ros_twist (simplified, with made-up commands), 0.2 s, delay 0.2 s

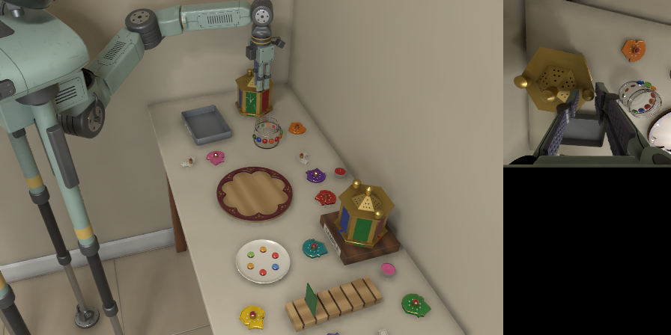R 824 -99 917, 0 0 -100, -29 -96 0, 27. Base. Camera -213 -1068 1775, 54 52 -66, 70 -71 2

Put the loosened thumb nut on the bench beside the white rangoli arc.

twist: {linear: {x: 0.000, y: 0.000, z: 0.000}, angular: {x: 0.00, y: 0.00, z: -2.20}}
gripper: {position: 0.027}
cmd_vel: {linear: {x: 0.000, y: 0.000}, angular: {z: 0.00}}
